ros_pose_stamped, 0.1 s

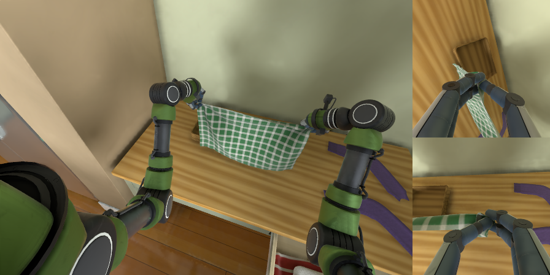R 725 -144 1072, 60 5 -79, 9 -100 0, 0, tips 0 10 138, 12 16 146, -12 14 146. L 719 295 1074, 57 -3 -82, 74 -40 54, 0, tips 0 3 144, 12 -2 147, -12 -4 147. Base. Head 21 47. Camera 110 29 1566, 64 24 -73, 36 -93 0
right_pose: {position: {x: 0.7249, y: -0.1440, z: 1.0722}, orientation: {x: -0.946, y: -0.042, z: -0.320, w: 0.014}}
right_gripper: {position: 0.0000}
right_thumb: {thumb_x: 0.0000, thumb_y: 0.0098, thumb_z: 0.1383}
right_index: {index_x: 0.0115, index_y: 0.0156, index_z: 0.1462}
right_middle: {middle_x: -0.0115, middle_y: 0.0145, middle_z: 0.1461}
left_pose: {position: {x: 0.7186, y: 0.2954, z: 1.0736}, orientation: {x: 0.800, y: 0.519, z: 0.243, w: 0.178}}
left_gripper: {position: 0.0000}
left_thumb: {thumb_x: 0.0000, thumb_y: 0.0031, thumb_z: 0.1444}
left_index: {index_x: 0.0115, index_y: -0.0017, index_z: 0.1468}
left_middle: {middle_x: -0.0115, middle_y: -0.0039, middle_z: 0.1465}
base: {forward: 0.0000, left: 0.0000, turn_left: 0.000}
head: {pan: 0.364, tilt: 0.819}

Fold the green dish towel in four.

right_pose: {position: {x: 0.7249, y: -0.1440, z: 1.0723}, orientation: {x: -0.946, y: -0.042, z: -0.320, w: 0.013}}
right_thumb: {thumb_x: 0.0000, thumb_y: 0.0236, thumb_z: 0.1276}
right_index: {index_x: 0.0115, index_y: -0.0021, index_z: 0.1390}
right_middle: {middle_x: -0.0115, middle_y: -0.0027, middle_z: 0.1388}
left_pose: {position: {x: 0.7186, y: 0.2953, z: 1.0737}, orientation: {x: 0.800, y: 0.518, z: 0.243, w: 0.177}}
left_thumb: {thumb_x: 0.0000, thumb_y: -0.0252, thumb_z: 0.1245}
left_index: {index_x: 0.0115, index_y: 0.0233, index_z: 0.1320}
left_middle: {middle_x: -0.0115, middle_y: 0.0201, middle_z: 0.1325}
head: {pan: 0.364, tilt: 0.821}
